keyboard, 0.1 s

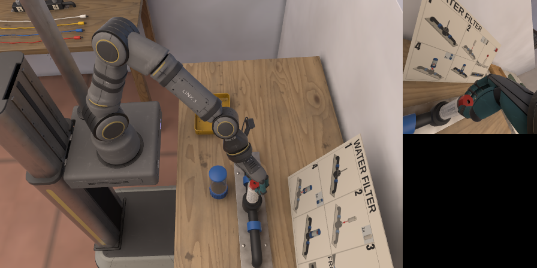R 92 880 418, 0 100 1, 63 1 -78, 21, tips 14 23 104, 18 57 105, 3 57 105. Base. Camera 1053, -5 83 55, 100 6 0

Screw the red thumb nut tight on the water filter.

> a1 e12 x15
